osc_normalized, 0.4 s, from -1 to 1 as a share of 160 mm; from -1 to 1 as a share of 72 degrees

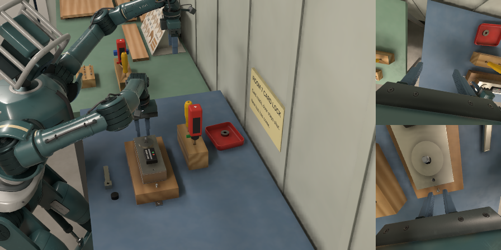R 358 143 924, 0 0 -100, -96 -27 0, 23. L 452 450 1122, 0 -1 -100, 25 -97 1, 74. Base. Camera 622 -1318 1932, -6 83 -55, 100 5 -2

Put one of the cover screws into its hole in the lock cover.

[0.005, 0.003, -0.039, 0.000, 0.000, 0.000, 0.59, 0.000, 0.000, 0.000, 0.000, 0.000, 0.000, -0.35, 0.000, 0.000, 0.000]
